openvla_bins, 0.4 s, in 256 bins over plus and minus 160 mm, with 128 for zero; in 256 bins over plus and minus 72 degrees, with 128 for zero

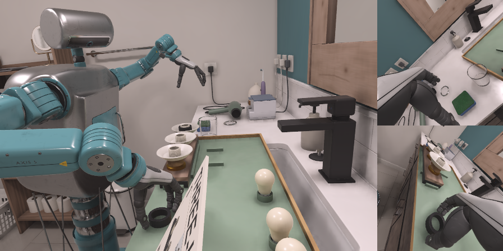R -65 196 549, 9 96 28, 70 -26 66, 61, tips 15 9 124, 24 84 125, 7 85 126. L 10 -194 1170, 9 96 28, -99 6 14, 96, tips 15 12 123, 21 -106 124, 4 -106 125. Base. Camera 368, -9 -96 -28

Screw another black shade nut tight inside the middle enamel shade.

128 128 128 128 128 128 120 128 135 128 128 121 128 128 120 128 128 128 128 128 128 128 255 128 128 128 128 128 128 128 128 128 128 128 128
